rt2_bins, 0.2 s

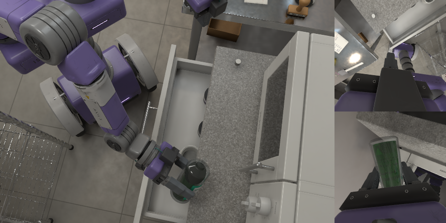R 692 55 231, 90 38 -21, -43 73 -53, 60. L 378 294 371, 0 0 -100, 0 -100 0, 0. Camera 675 -11 1040, -22 14 -97, 56 83 0

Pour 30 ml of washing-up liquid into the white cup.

0 118 119 126 104 115 123 119 128 128 128 128 128 128 255
